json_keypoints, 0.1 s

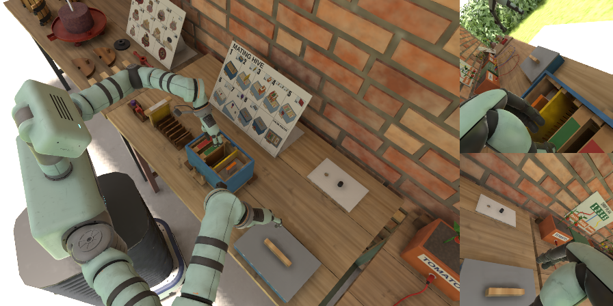R 476 -336 257, 0 0 -100, 92 -38 0, 81, tips 13 -10 103, 18 89 104, 3 90 105. L 501 29 170, -2 -2 -100, -25 97 -1, 24, tips 13 -20 104, 17 -57 105, 3 -57 105. Base. Camera 277 -548 1071, 24 47 -85, 89 -46 0
{"right": {"points": [475.2, -336.1, 376.6, 429.2, -316.9, 256.5, 522.1, -355.5, 256.8], "thumb": [12.6, -10.4, 103.3], "index": [17.8, 89.0, 104.3], "middle": [3.4, 89.6, 105.3]}, "left": {"points": [503.5, 31.1, 290.3, 495.9, 49.8, 170.1, 507.0, 7.7, 170.7], "thumb": [12.7, -20.5, 104.4], "index": [17.5, -56.6, 105.2], "middle": [3.5, -56.7, 105.1]}, "base": [0.0, 0.0, 0.000]}

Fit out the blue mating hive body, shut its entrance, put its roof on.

{"right": {"points": [475.4, -336.2, 376.4, 429.4, -317.0, 256.2, 522.3, -355.6, 256.6]}, "left": {"points": [504.0, 30.8, 315.8, 496.4, 48.8, 195.6, 507.1, 7.9, 196.2], "thumb": [12.6, -22.2, 105.0], "index": [17.6, -56.7, 105.9], "middle": [3.6, -56.7, 105.0]}}
